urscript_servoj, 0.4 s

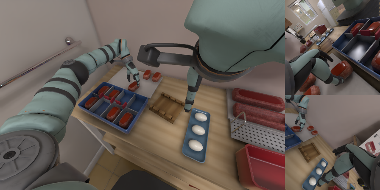R joints 142 45 -83 121 -113 101 -104, 342 23 302, 0 0 -100, 100 0 0, 81, tips 13 -10 103, 18 89 104, 3 90 105. L joints 76 56 -65 47 -97 119 45, 546 321 61, -14 3 -99, 24 97 -1, 38, tips 12 -5 104, 13 -73 105, 5 -37 63. Torso joints 238. Base. Head 26 41. Camera 138 39 491, 59 33 -74, 43 -90 -6
servoj([2.4722, 0.7767, -1.4481, 2.1121, -1.9644, 1.7551, -1.8233]) # right
rq_move(0) # right
set_thumb([0.013, -0.010, 0.103]) # right
set_index([0.018, 0.089, 0.104]) # right
set_middle([0.003, 0.090, 0.105]) # right
servoj([1.3264, 0.9696, -1.1328, 0.8205, -1.6938, 2.0826, 0.7905]) # left
rq_move(136) # left
set_thumb([0.012, -0.005, 0.104]) # left
set_index([0.013, -0.073, 0.105]) # left
set_middle([0.005, -0.037, 0.063]) # left
set_torso([0.238])
set_base([0.000, 0.000, 0.0000])
set_head([0.4520, 0.7150])

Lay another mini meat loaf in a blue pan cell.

servoj([2.4721, 0.7755, -1.4485, 2.1108, -1.9645, 1.7550, -1.8236]) # right
servoj([1.3101, 0.9607, -1.1303, 0.8107, -1.6909, 2.0629, 0.7871]) # left
rq_move(144) # left
set_thumb([0.012, -0.008, 0.104]) # left
set_index([0.013, -0.071, 0.105]) # left
set_base([0.000, 0.000, 0.0001])
